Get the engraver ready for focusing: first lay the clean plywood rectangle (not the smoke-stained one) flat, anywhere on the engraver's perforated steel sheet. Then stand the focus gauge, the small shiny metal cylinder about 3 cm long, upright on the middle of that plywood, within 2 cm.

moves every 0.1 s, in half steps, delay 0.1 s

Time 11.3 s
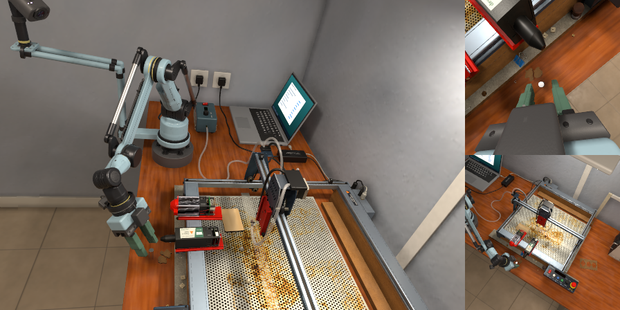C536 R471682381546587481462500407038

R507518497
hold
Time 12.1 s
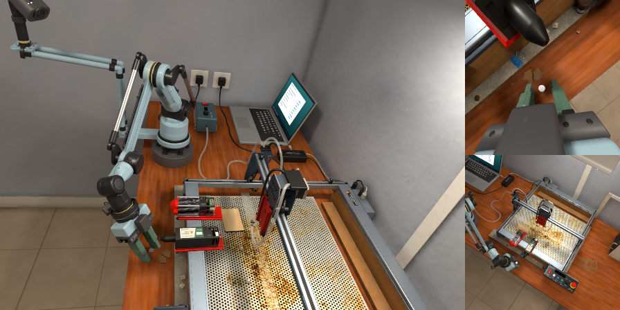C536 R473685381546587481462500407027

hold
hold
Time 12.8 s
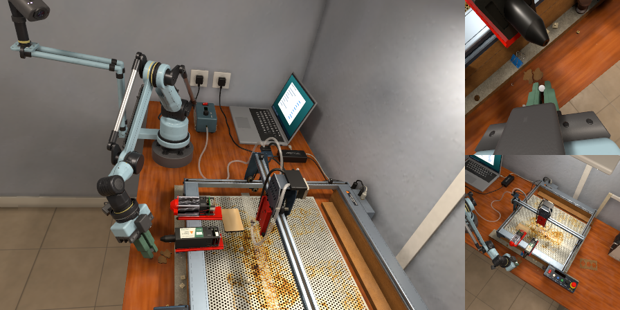C536 R472685381546587481462500407011

R481444535500502500500
R481434553500504500500
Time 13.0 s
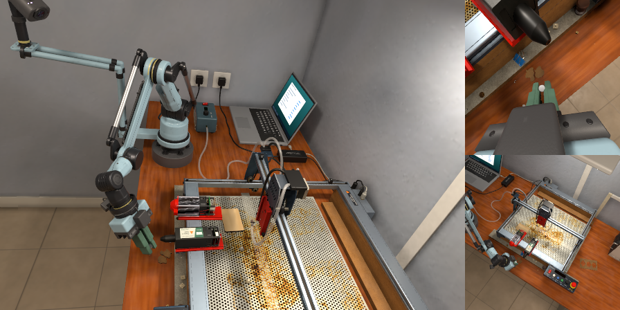C536 R471680383546587481462500407011

R486432569500510500500
R496436580500516500500
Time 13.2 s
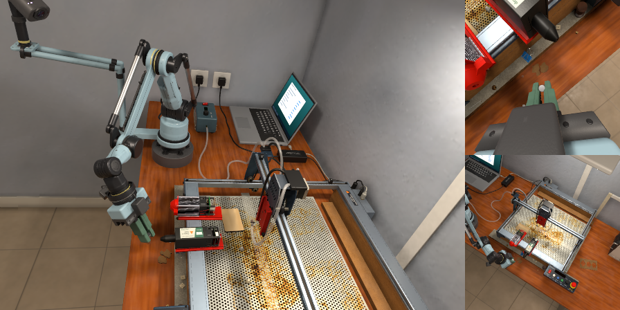C536 R469672390546587480460500408011

R511444583500520500500
R524448584500522500500
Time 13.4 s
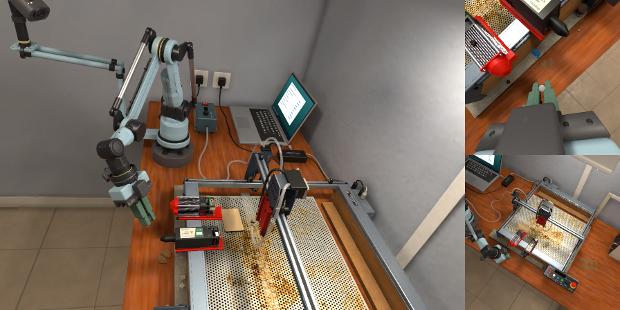C536 R468667396545587478456500410011

R542456578502524499500
R556464571502524499500
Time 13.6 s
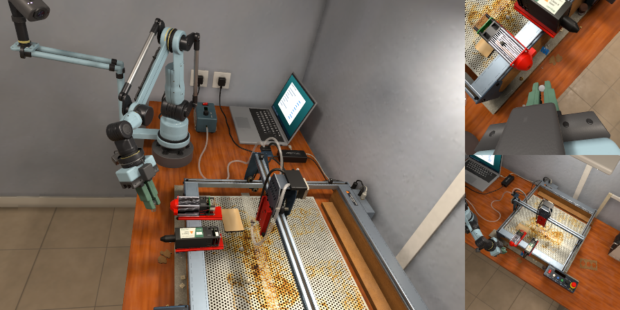C536 R471661405542587474448499414011

R571470561499526498500
R582478552499526498500
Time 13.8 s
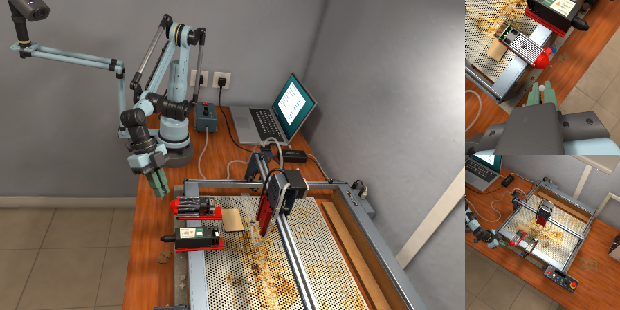C536 R478656415539587469438500421011

R592488540500526500500
R598498529502526499500
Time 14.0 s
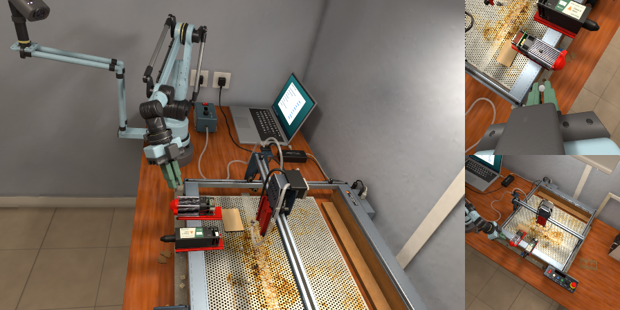C536 R485655419537587466433500426011

R601506516501526497500
R603516506499526498500
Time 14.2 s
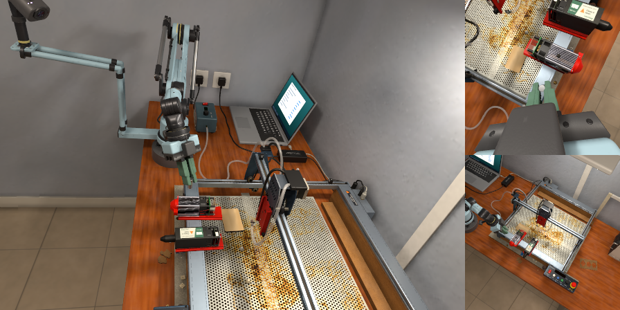C536 R498654422532587462424500435011

R600528496499524498500
R594540488501522497500
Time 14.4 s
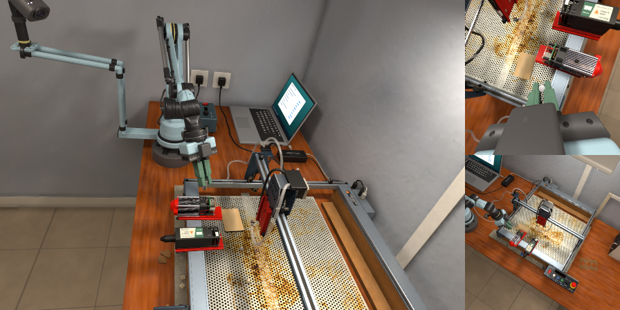C536 R506656423529587460420499440011

R580554482502518499500
R567566477500514500500
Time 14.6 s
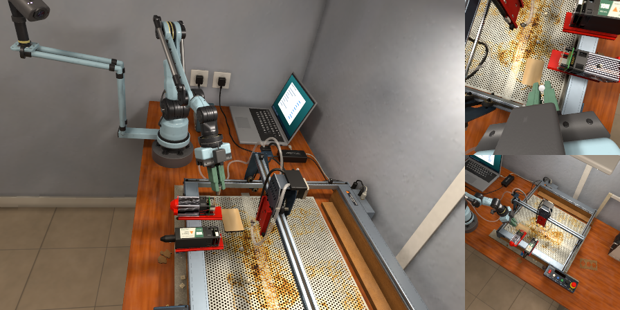C536 R519661421526586457414500449011

R541560478500508500500
R521546483
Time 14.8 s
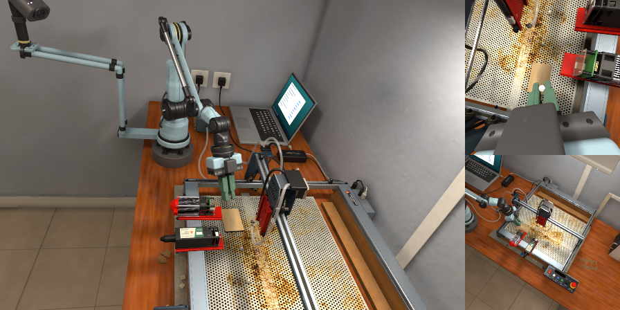C536 R524667419524586456412500452011

R509528491
hold
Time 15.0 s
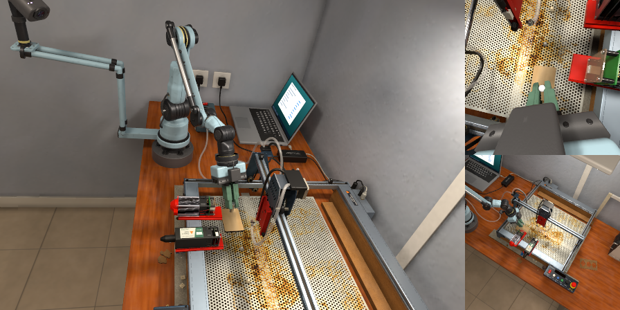C536 R527673417523586455412500453011

hold
hold
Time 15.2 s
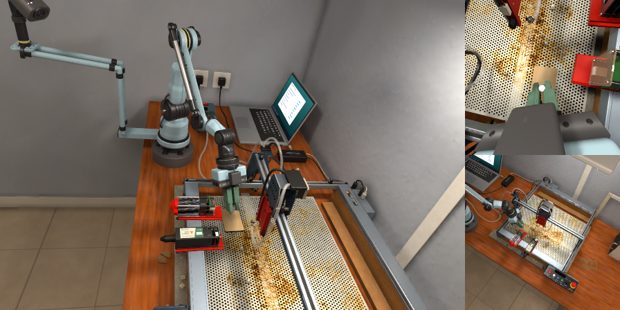C536 R527673417523587456412500453011

R502510495
R503522492
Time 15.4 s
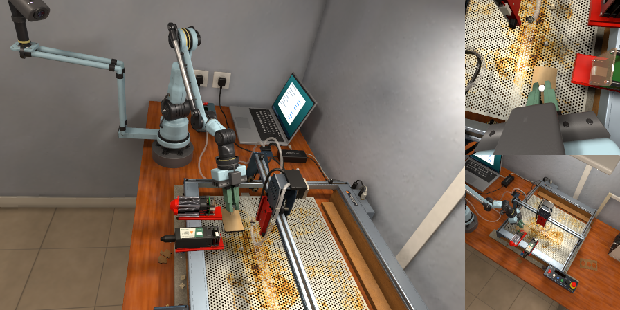C536 R527674417523587456412500453011

R505524491
R505520491500500500527
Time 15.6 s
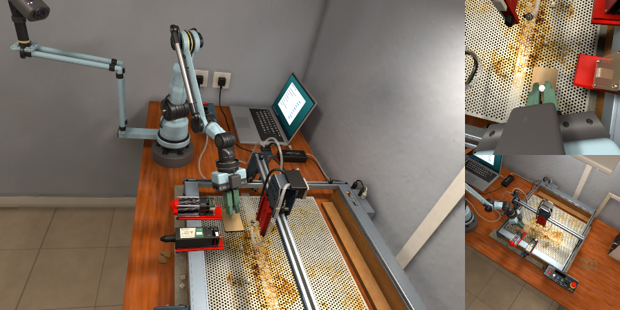C536 R527676416523586456412500453011

R502512495
hold
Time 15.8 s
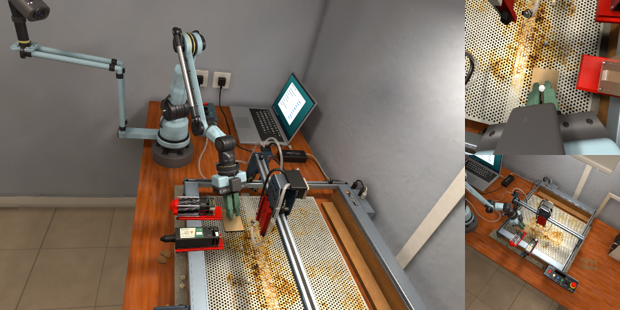C536 R528678415524586455412500453011

hold
hold
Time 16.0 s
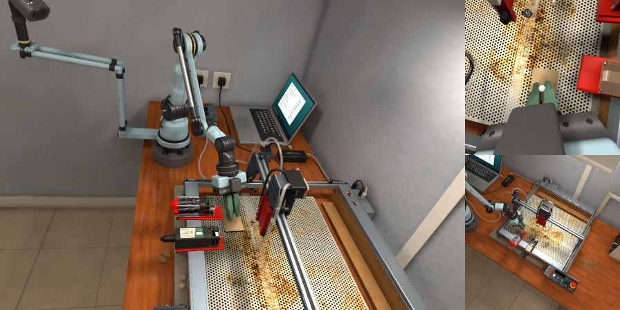C536 R528678415524586456412500453025

hold
hold
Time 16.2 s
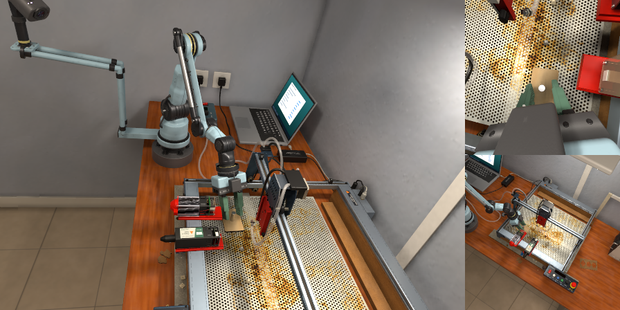C536 R528678415523587456412500453038

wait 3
R498484505
R494466512
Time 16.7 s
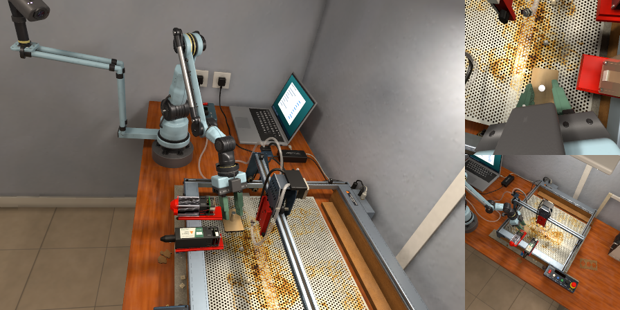C536 R528678415523587456412500453038

R490446520
R486432527500500500521
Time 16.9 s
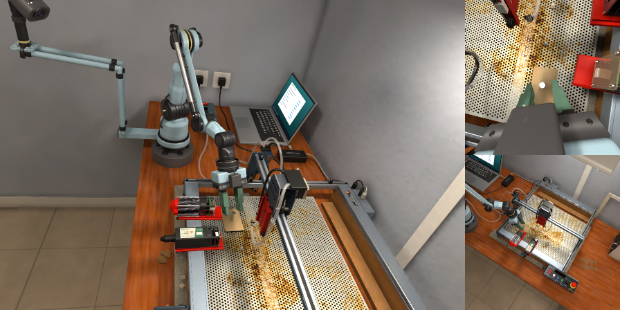C536 R527672418523587456412500453038

R483422530
R485422529500500500532
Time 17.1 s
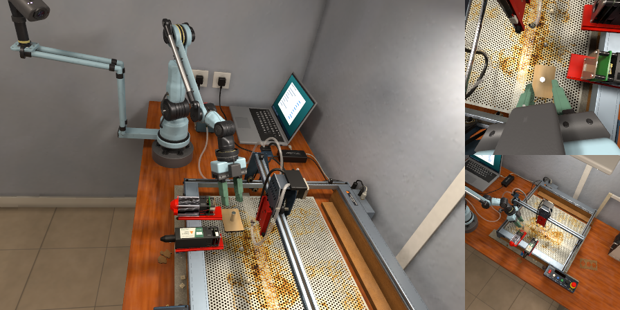C536 R525665420523587456412500453038

R489436523
R491454518
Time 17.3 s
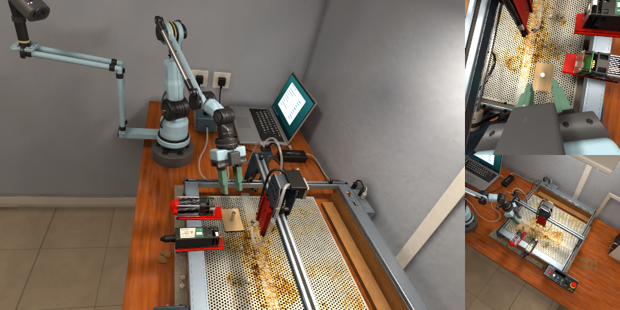C536 R524656424523587456412500453047

R495476509
hold
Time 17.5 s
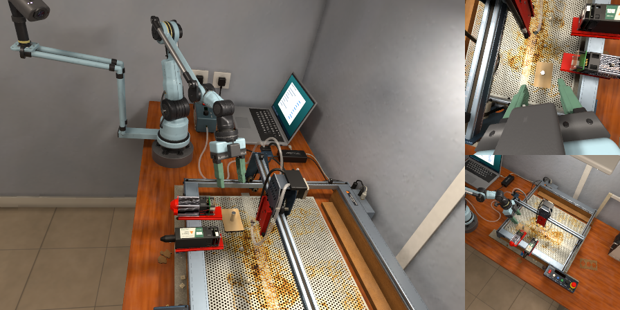C536 R523653425523587456412500453068

hold
hold
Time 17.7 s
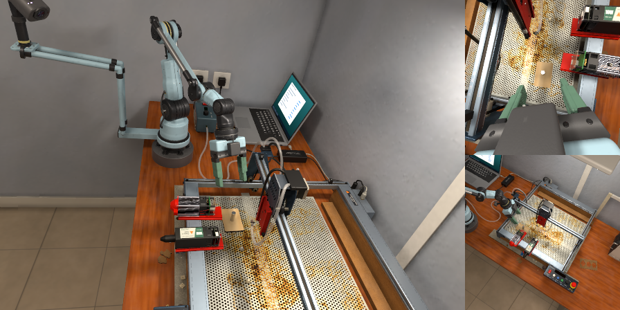C536 R523653425523587456412500453070

hold
hold
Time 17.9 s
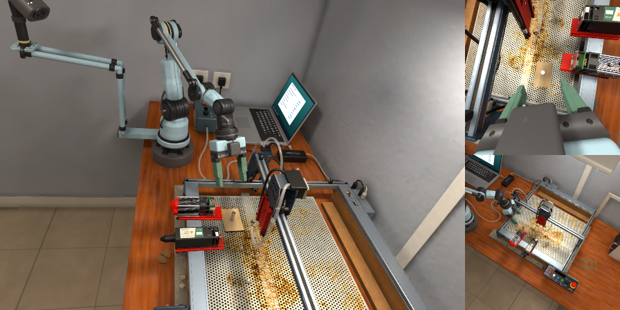C536 R523653425523587456412500453070

hold
hold
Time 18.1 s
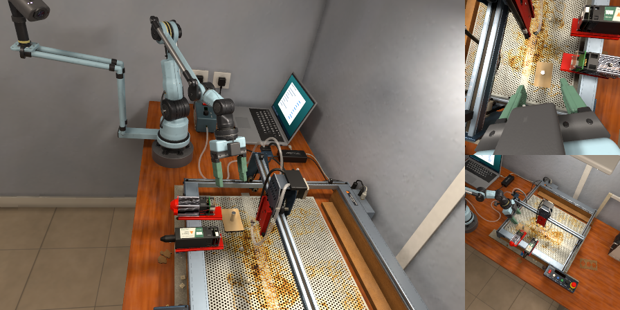C536 R523653425523587456412500453070

hold
hold
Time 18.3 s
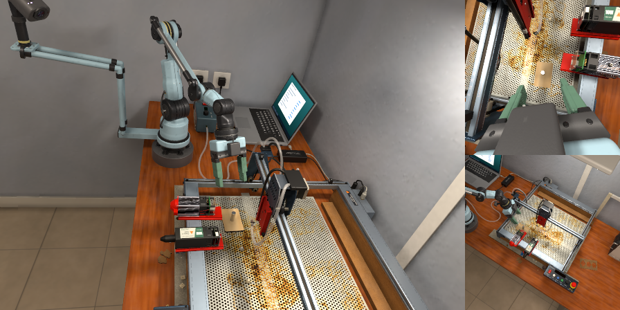C536 R523653425523587456412500453070

done
